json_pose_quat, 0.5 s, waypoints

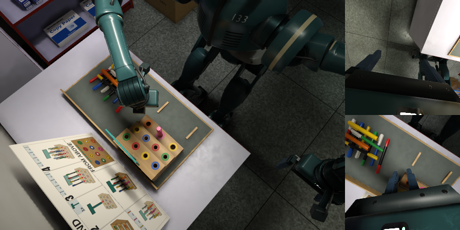R 455 -23 123, -20 -19 -96, -68 73 0, 24. L 338 473 188, 0 0 -100, 0 -100 0, 110. Base. Camera 598 268 824, -24 -25 -94, -70 72 -2
{"right": {"position": [0.455, -0.023, 0.123], "rotation": [0.130, 0.363, -0.921, 0.052], "gripper": 0.024}, "left": {"position": [0.338, 0.473, 0.188], "rotation": [0.000, -1.000, -0.001, -0.001], "gripper": 0.110}, "base": [0.000, 0.000, 0.000]}

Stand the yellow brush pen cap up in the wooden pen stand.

{"right": {"position": [0.462, -0.064, 0.115], "rotation": [-0.013, -0.089, -0.996, 0.009]}, "left": {"position": [0.337, 0.473, 0.188], "rotation": [0.001, -1.000, -0.001, -0.001]}}
